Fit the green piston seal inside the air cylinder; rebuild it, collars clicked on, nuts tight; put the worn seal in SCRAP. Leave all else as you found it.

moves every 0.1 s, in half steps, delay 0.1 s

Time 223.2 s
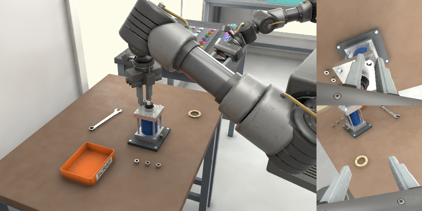C531 R550625526430550449441500581066e662573557 L485633474500600500585500553021e491548413

L500500500500378500500e500500500
L499500498500378500500e500500500
L499500498500376500500e503498501
L500500500500376500500e503498501
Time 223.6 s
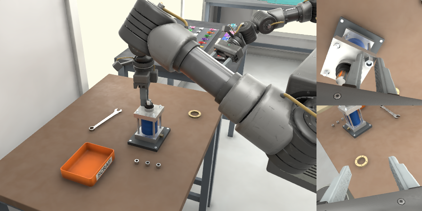C531 R550625526430550449441500581066e662573557 L485633474500600500515500599021e491548413

L500500500500376500500e501502502
L500498500500378500500e501500502
L500500500500384500500
L500500500500396500500e501498502
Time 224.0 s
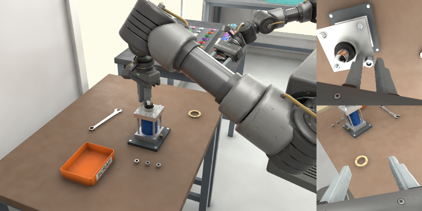C531 R550625526430550449441500581066e662573557 L485633474500600500427500568021e491548413

L499500498500434500500
hold
L502500499
hold
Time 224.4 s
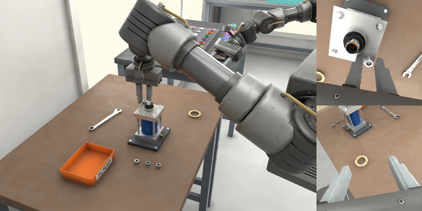C531 R550625526430550449441500581066e662573557 L485633474500600500406500535021e491548413

hold
L500500500500500500479
hold
hold
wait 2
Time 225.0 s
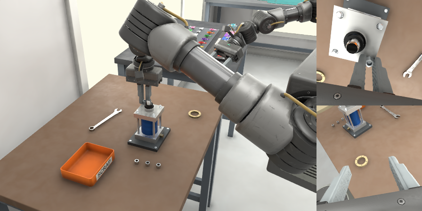C531 R550625526430550449441500581066e662573557 L485633474500600500406500535012e491548414

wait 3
L500500500500536500500
L500500500500574500500e513480500
L500500500500604500500
L500500500500614500500
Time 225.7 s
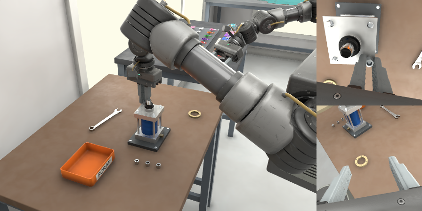C531 R550625526430550449441500581066e662573557 L485633474500600500423500564012e492546414

L500500500500618500500
L500500500500620500500
L500500500500620500500e507492502
L500500500500622500500e503498501
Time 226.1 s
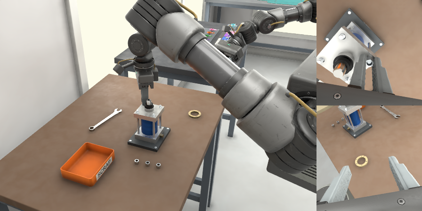C531 R550625526430550449441500581066e662573557 L485633474500600500496500600012e495542414

L500500500500620500500e498502501
L500500500500620500500e501498502
L500500500500620500500e501500502
L500500500500620500500e500502500
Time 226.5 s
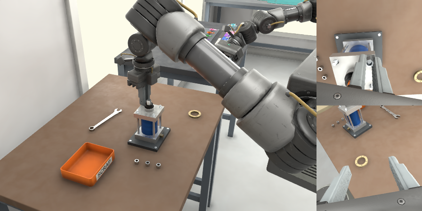C531 R550625526430550449441500581066e662573557 L485633474500600500564500577012e495542414

L500500500500622500500e500502500
L500500500500622500500e500500500
L500500500500620500500e500500500
L500500500500620500500e503498501
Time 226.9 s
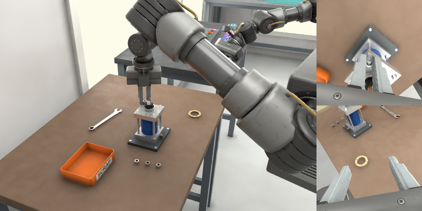C531 R550625526430550449441500581066e662573557 L485633474500600500600500492012e495542414

L500500500500614500500e500500500
L500500500500600500500
L500500500500564500500e500500500
hold
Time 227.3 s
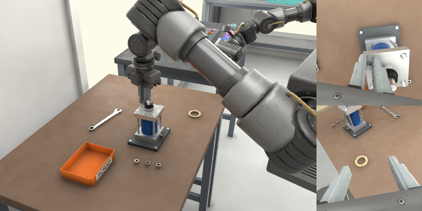C531 R550625526430550449441500581066e662573557 L485633474500600500567500426012e495541414

hold
hold
L500500500500500500512
hold
hold
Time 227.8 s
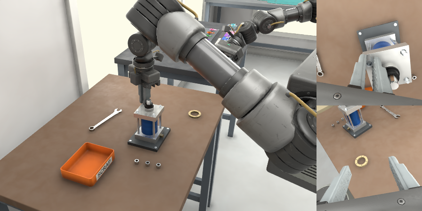C531 R550625526430550449441500581066e662573557 L485633474500600500564500423012e495542414

hold
hold
hold
L500472500500496500500
L501444497500486500500
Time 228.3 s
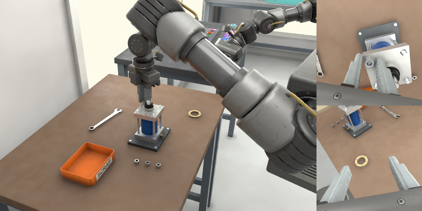C531 R550625526430550449441500581066e662573557 L485633474500600500564500423024e495542414

L501416491500458500500
L498408475500428500500
L492430452500418500500
L488468428500416500500
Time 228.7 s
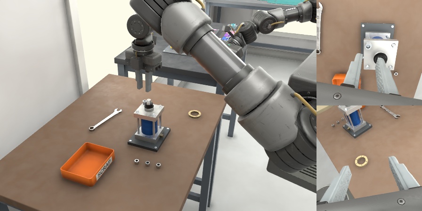C531 R550625526430550449441500581066e662573557 L485616471500600500586500450024e498535410

L486518410500410500500
L485552402500400500500
L486578403499394498500
L486590412499392498500e440560425
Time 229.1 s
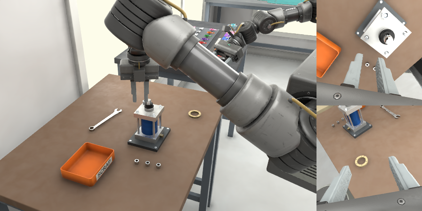C531 R550625526430550449441500581066e662573557 L482621452500600500599500513024e487537394

L489598419500392500500
L492602427500394500500
L493600437500398500500
L493598449500408500500
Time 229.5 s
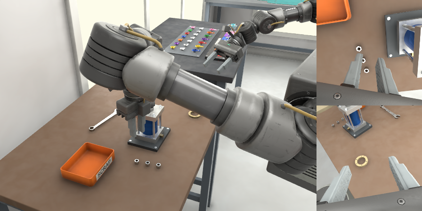C531 R550625526430550449441500581066e662573557 L480641436500600500563500577024e475550379

L496580470500434500500
L498556488500464500500
L501528497e498512505
L502510499
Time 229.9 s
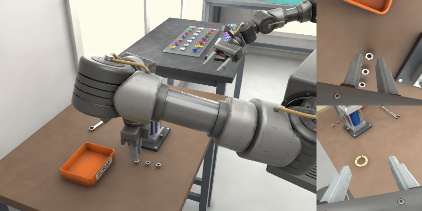C531 R550625526430550449441500581066e662573557 L479656431500600500527500596024e471563375

L500500500500500500500
hold
hold
L500520500
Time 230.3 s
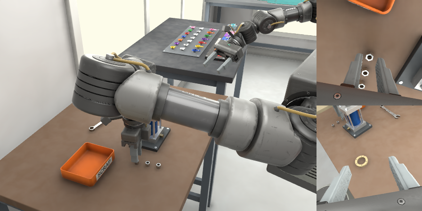C531 R550625526430550449441500581066e662573557 L479657431500600500527500596024e471563375

L500538500
L500534500
hold
hold
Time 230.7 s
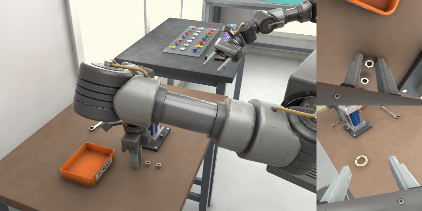C531 R550625526430550449441500581066e662573557 L479662431500600500527500596024e470567376

hold
hold
L500500500500500500476
hold
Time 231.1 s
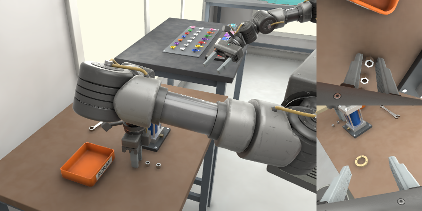C531 R550625526430550449441500581066e662573557 L479662431500600500527500596024e470567376

hold
hold
hold
hold
L501474502500486500500
